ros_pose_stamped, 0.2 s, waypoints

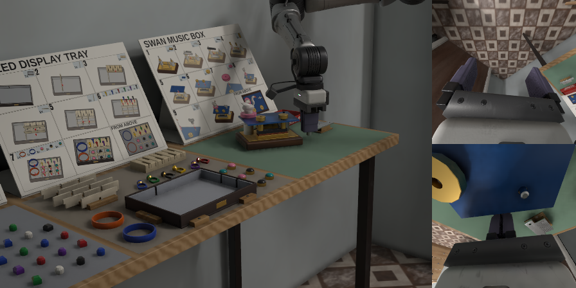R 391 -535 35, 0 0 -100, -93 -38 0, 3. L 497 -48 232, 0 0 -100, 0 -100 0, 94. Base. Camera 1998 -544 479, -95 -14 -29, -14 99 -3
right_pose: {position: {x: 0.3912, y: -0.5351, z: 0.0353}, orientation: {x: -0.831, y: 0.557, z: -0.001, w: 0.001}}
right_gripper: {position: 0.0028}
left_pose: {position: {x: 0.4968, y: -0.0476, z: 0.2320}, orientation: {x: -1.000, y: 0.000, z: 0.000, w: 0.000}}
left_gripper: {position: 0.0940}
base: {forward: 0.0000, left: 0.0000, turn_left: 0.000}

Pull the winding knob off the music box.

right_pose: {position: {x: 0.3912, y: -0.5351, z: 0.0328}, orientation: {x: -0.831, y: 0.557, z: -0.001, w: 0.001}}
right_gripper: {position: 0.0000}
